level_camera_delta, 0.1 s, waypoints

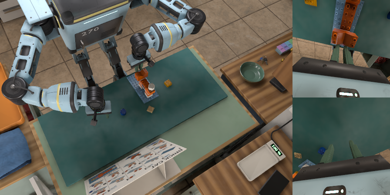R -170 1122 482, 0 100 1, -99 0 -13, 49. L 8 1090 746, 0 100 1, -85 1 -53, 13. Base. Camera 2019, 4 88 47, 100 -4 0

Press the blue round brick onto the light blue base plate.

R500500501 L500498500500500501500 B499500500
